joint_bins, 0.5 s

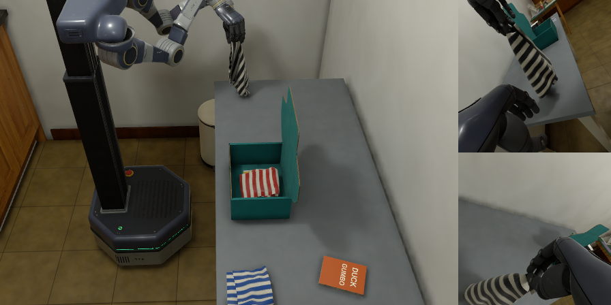R joints -57 65 6 60 -57 -115 64, 491 116 1086, 10 -9 -99, 76 -64 13, 0, tips 16 44 122, 21 56 125, 4 54 124, -12 51 122, -28 53 109. L joints 60 46 -44 78 80 -100 -69, 477 304 951, 5 -17 -98, -33 93 -17, 36, tips 15 -21 124, 21 -73 125, 4 -72 125, -12 -73 122, -28 -75 109. Torso joints 610. Base. Camera 399 -1558 2044, 3 72 -69, 100 -4 0

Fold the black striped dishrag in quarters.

125 112 179 127 108 154 143 0 128 128 128 128 128 128 128 128 128 128 128 128 128 128 128 138 105 121 170 98 145 173 97 128 128 128 128 128 128 128 128 128 128 128 128 128 128 128 127 128 128 128
